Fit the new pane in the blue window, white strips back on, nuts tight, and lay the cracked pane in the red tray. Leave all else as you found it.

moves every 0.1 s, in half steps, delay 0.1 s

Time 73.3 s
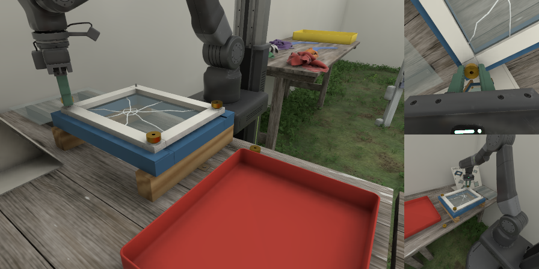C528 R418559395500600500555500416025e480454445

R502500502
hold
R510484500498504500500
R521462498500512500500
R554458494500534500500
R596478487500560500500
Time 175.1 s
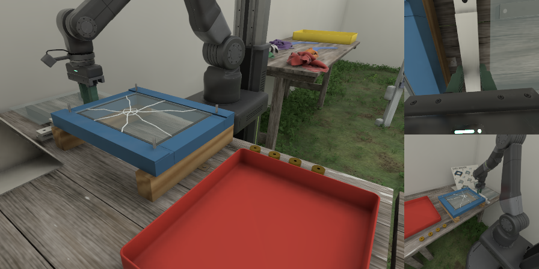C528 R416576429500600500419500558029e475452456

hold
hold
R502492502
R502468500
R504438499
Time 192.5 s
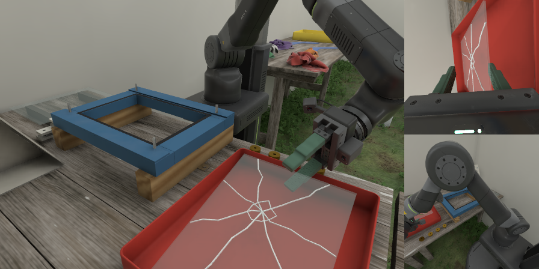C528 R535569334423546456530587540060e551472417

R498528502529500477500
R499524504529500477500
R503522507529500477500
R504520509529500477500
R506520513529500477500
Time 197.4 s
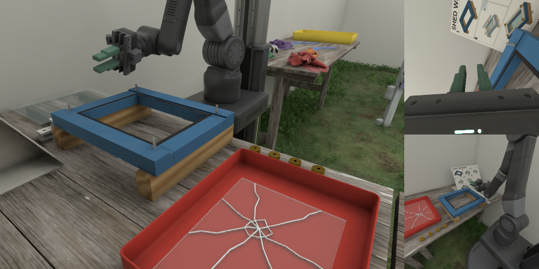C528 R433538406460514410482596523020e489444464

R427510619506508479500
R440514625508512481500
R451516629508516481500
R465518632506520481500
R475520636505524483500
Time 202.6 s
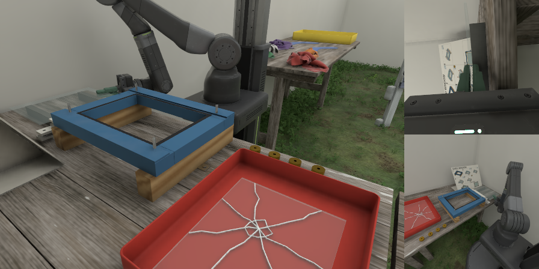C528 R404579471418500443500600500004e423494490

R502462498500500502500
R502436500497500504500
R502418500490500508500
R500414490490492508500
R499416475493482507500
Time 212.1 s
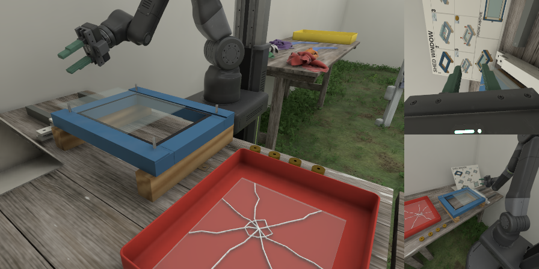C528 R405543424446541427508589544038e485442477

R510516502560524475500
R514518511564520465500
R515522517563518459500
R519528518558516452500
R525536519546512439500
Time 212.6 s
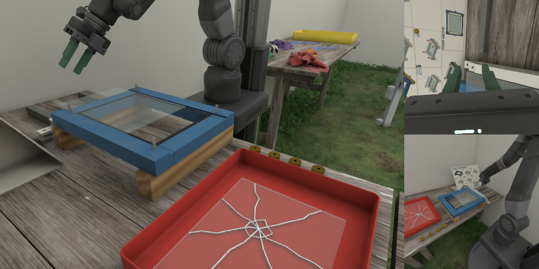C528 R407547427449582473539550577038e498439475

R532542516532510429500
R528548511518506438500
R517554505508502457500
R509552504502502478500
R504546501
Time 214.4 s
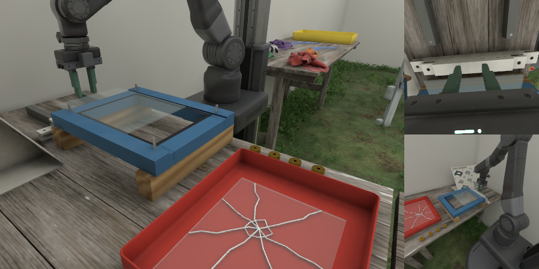C528 R413566431500600500558500581038e479448461

R530498481
R537500476
R546500472
R547500468
R547500468
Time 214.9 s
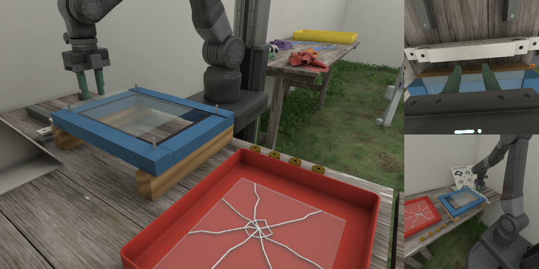C528 R422566425499600500558500581038e483447460

R547500468
R539498475
R530498481
R521500488
R516500489
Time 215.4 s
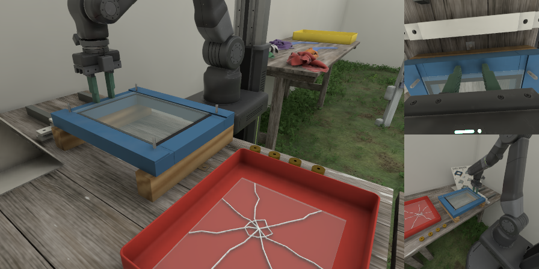C528 R431566418499600500558500581038e488446458

hold
R504500499
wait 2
R502472500
R499444504500494500500
R488434512500464500500
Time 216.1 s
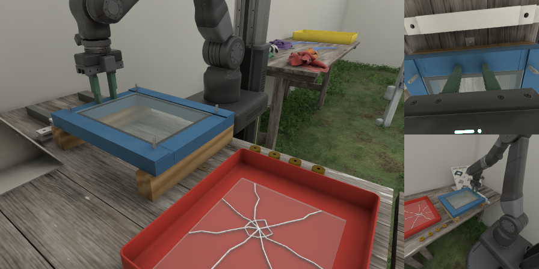C528 R433564417500600500558500581038e490445459

R474446521500432500500
R465466524500412500500
R465488526502402500500
R464498528502400500500
R464500528500400500500
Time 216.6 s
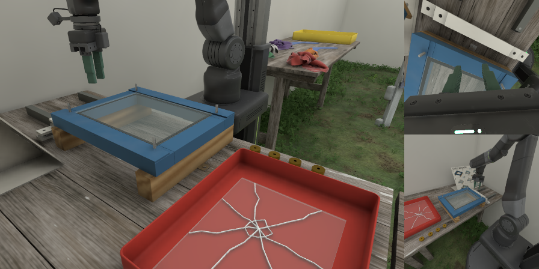C528 R426553422500600500500500600038e491443464

R467498526500402500500
R469498525500408500500
R476498520500426502500
R483500513500448502500
R495500507502474500500
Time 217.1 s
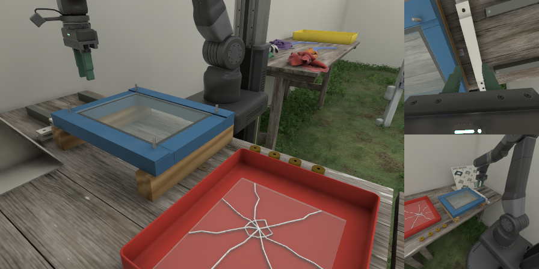C528 R417553428500600499426501567038e486444465

R499500504502492500500
R502498500
hold
hold
hold
R502530500500502500500
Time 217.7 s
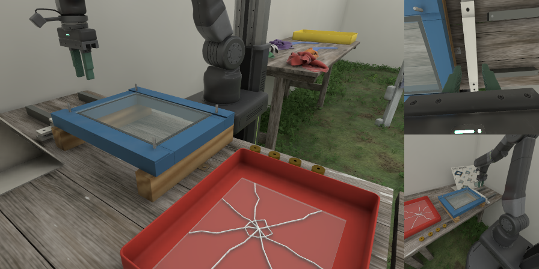C528 R416553429500600500418500557038e486445465

R504564501
R502584500
R502586500
R502572502
R502550502
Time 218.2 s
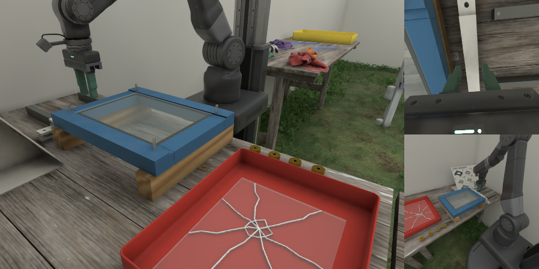C528 R416569429500600501419500558038e479449459

R502524500
hold
hold
R502498502
R502498502498502500462
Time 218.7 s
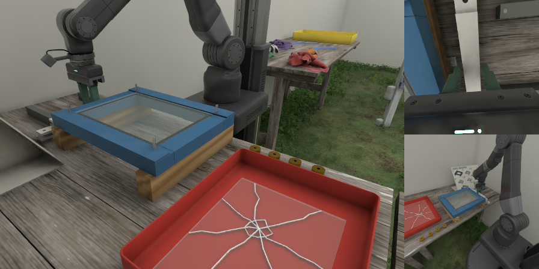C528 R416576429500600500419500558038e475451456

hold
R502498500500500500500
hold
hold
hold
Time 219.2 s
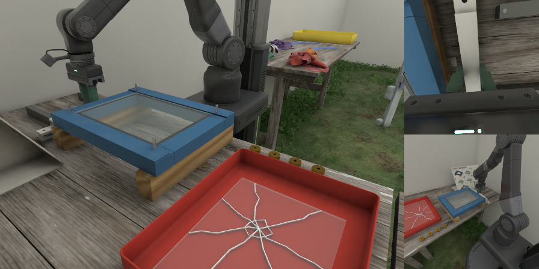C528 R416576429500600500419500559029e475451456

R502494502
R502474500
R502448500
R502422500500500502500
R507408497
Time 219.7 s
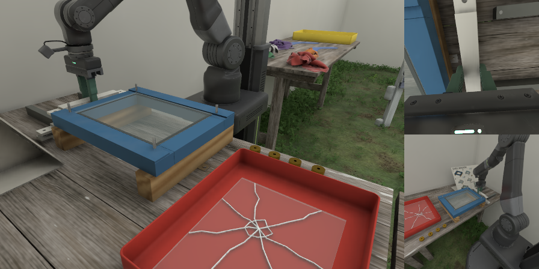C528 R416569429500600500419500559029e478449459

R528420483
R551444465
R570472450
R575492449
R556514462
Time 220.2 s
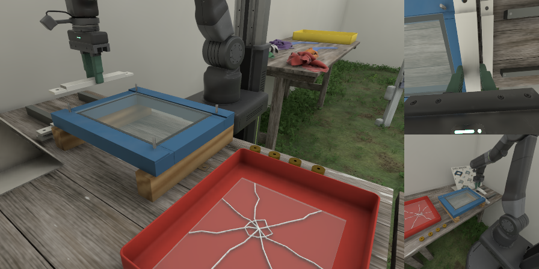C528 R428553421499600500419499559029e491443464

R530526479
R512520492
hold
hold
R502498502
R502500502
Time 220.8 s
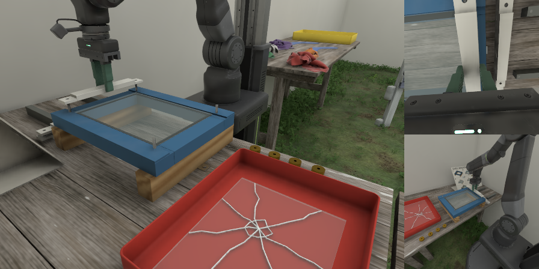C528 R433557416500600500419500559029e493443461

R502504500
R502506500500498500500
R500506500
R500504502
R499504504
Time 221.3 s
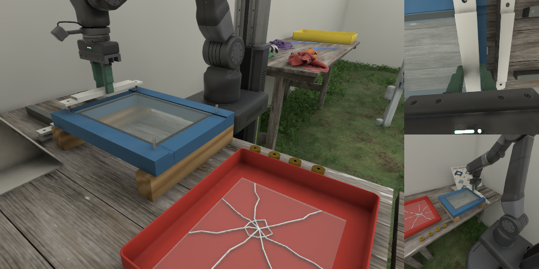C528 R433559416500600500418500558029e492444461

R499504504
R500510502
R500518502
R500522502
R500518502
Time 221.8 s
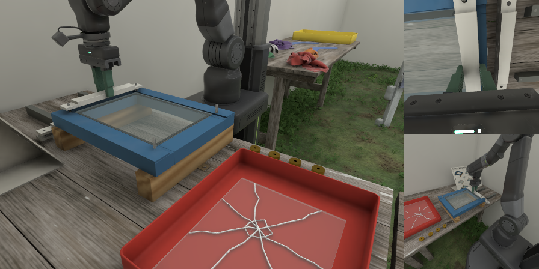C528 R433562417500600500419500558029e491444459

R502510502
hold
R500500502
hold
R500500502500500500510
R500500502500500500509
hold
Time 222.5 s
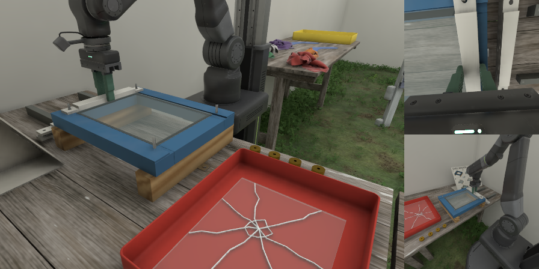C528 R433564417500600500419500558029e490445458

hold
hold
hold
R502492502
R500464502
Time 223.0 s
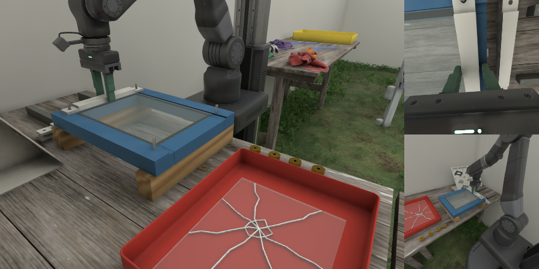C528 R433564417500600500419500558038e490445458

R492438509
R457442535
R424464559
R422484559
R441494544
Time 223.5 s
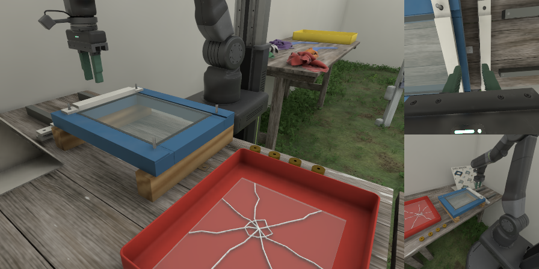C528 R422553425500600500419501558038e490443464

R471498525
R492500509
hold
hold
hold
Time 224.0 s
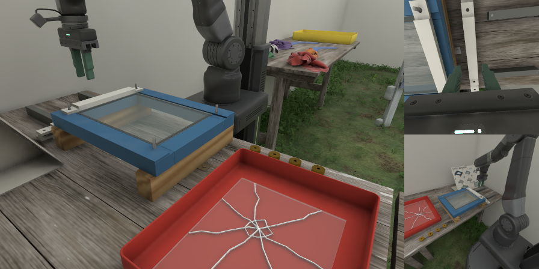C528 R416553429500600500419500558038e486445465

hold
R502522500
R502548500
R502572500
R502582500
R502578500
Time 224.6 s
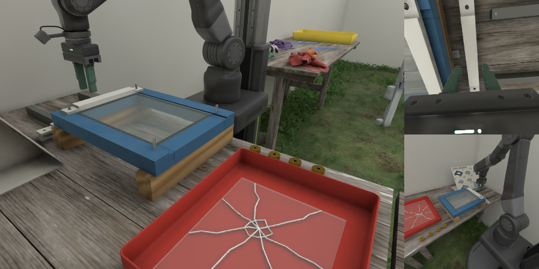C528 R416565429500600500419500558038e482447462

R502564500
R502550500
R502536500
R502518502
hold
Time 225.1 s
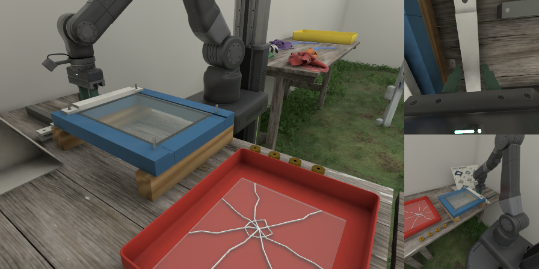C528 R416579429500600500419500558038e474453455

hold
R502498500
R502500500500500502462
hold
hold
hold
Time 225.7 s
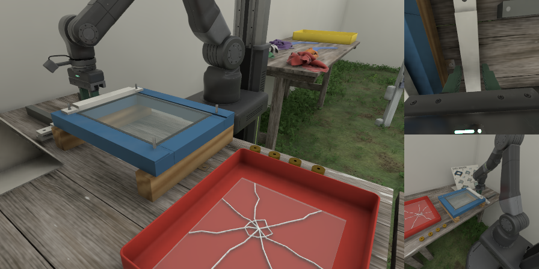C528 R416580429500600500419500558038e474453455

hold
hold
R502492500
R502468500
R502440500
R502412502
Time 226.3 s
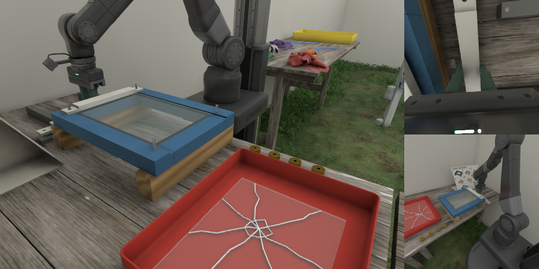C528 R416577429499600500419500558029e475452456

R506398499
R528410483
R551434465
R573464449
R587486439
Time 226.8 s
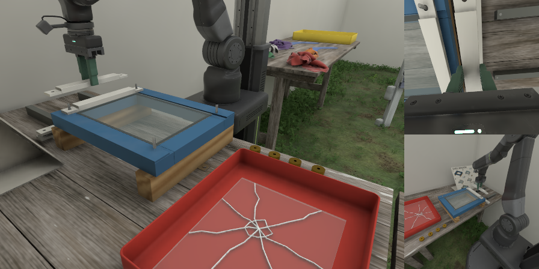C528 R421555425499600500419499558029e488444464

R593498436
R591500436
R591500436
R591500436
R591500436
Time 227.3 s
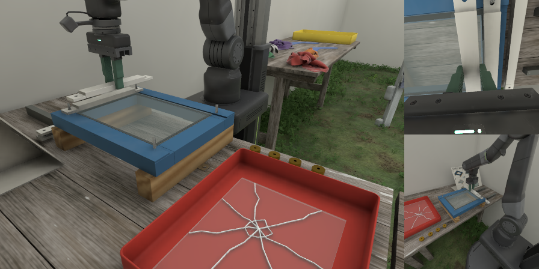C528 R445553408499600500419499558029e499442462

R591500436
R591500436
R591500436
R591500436
R591500436
